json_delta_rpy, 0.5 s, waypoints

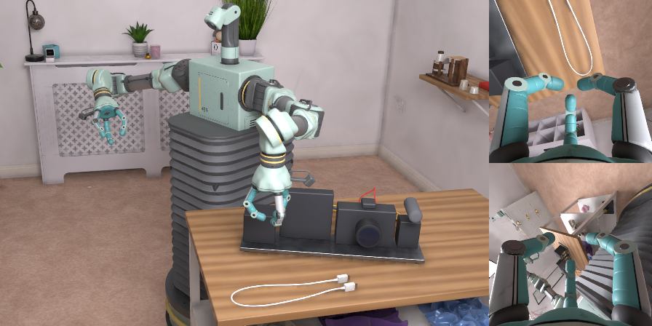R 413 -176 192, 25 70 -67, -93 -2 -37, 56, tips 0 -36 147, 31 18 146, -31 18 147. L 477 648 199, 0 1 -100, 41 91 0, 24, tips 0 20 133, 17 -10 133, -17 -10 133. Base. Camera 1425 1528 854, -65 -67 -36, -72 69 2

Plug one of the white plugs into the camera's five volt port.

{"right": {"position": {"x": -0.2, "y": 0.1, "z": 0.1}, "thumb": {"thumb_x": 0.0, "thumb_y": -0.7, "thumb_z": -0.1}, "index": {"index_x": 0.1, "index_y": 0.1, "index_z": -0.1}, "middle": {"middle_x": 0.1, "middle_y": 0.0, "middle_z": 0.1}}, "left": {"position": {"x": 24.1, "y": -35.5, "z": -202.3}, "rotation": {"roll": -0.2, "pitch": 0.0, "yaw": -1.0}, "thumb": {"thumb_x": 0.0, "thumb_y": 0.4, "thumb_z": 0.1}, "index": {"index_x": -0.1, "index_y": 0.2, "index_z": 0.1}, "middle": {"middle_x": -0.8, "middle_y": -0.5, "middle_z": -0.2}}, "base": {"forward": -0.1, "left": 0.1, "turn_left": 0.0}}
